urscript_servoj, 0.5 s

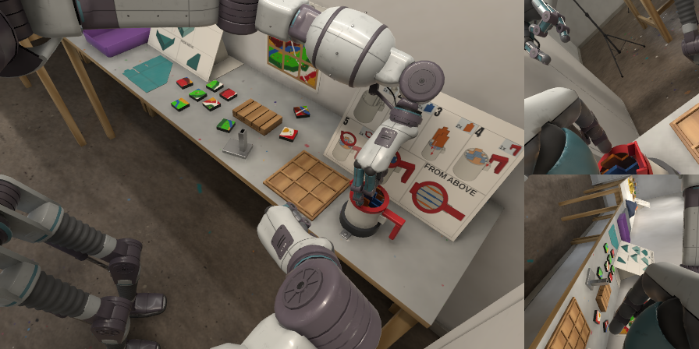R joints 60 56 -35 114 113 -67 -107, 620 -152 235, 50 51 -70, -65 75 8, 25, tips 21 26 153, 22 90 155, 9 55 93. L joints 105 22 -93 60 126 -80 -107, 802 18 133, 11 -12 -99, 71 70 -1, 42, tips 21 -15 153, 21 -101 155, 9 -55 88. Torso joints 482. Base. Camera 526 -451 746, 3 65 -76, 100 -5 0
servoj([1.0550, 0.9829, -0.6151, 1.9924, 1.9678, -1.1636, -1.8624]) # right
rq_move(201) # right
set_thumb([0.021, 0.026, 0.153]) # right
set_index([0.022, 0.090, 0.155]) # right
set_middle([0.009, 0.055, 0.093]) # right
servoj([1.8274, 0.3788, -1.6201, 1.0422, 2.1940, -1.3968, -1.8608]) # left
rq_move(165) # left
set_thumb([0.021, -0.015, 0.153]) # left
set_index([0.021, -0.101, 0.155]) # left
set_middle([0.009, -0.055, 0.088]) # left
set_torso([0.482])
set_base([0.000, 0.000, 0.0000])

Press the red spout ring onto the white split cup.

servoj([1.0559, 0.9796, -0.6164, 1.9856, 1.9687, -1.1661, -1.8657]) # right
set_thumb([0.022, 0.027, 0.153]) # right
servoj([1.8007, 0.3516, -1.6137, 0.9938, 2.1774, -1.3947, -1.8854]) # left
rq_move(157) # left
set_thumb([0.021, -0.013, 0.153]) # left
set_index([0.022, -0.103, 0.155]) # left
set_middle([0.009, -0.055, 0.092]) # left
set_base([0.000, 0.000, 0.0006])
